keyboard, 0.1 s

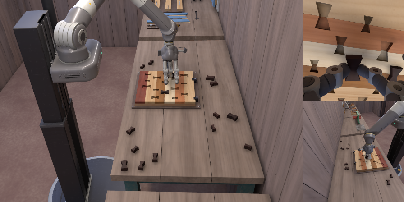R 65 988 1580, 1 100 -8, 5 -8 -100, 10, tips 0 -18 176, 30 95 176, 0 16 178, -30 95 176. Base. Camera 1077, -3 60 80, 100 4 0

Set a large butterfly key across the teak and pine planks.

> a19 f2 w13 e2 x10
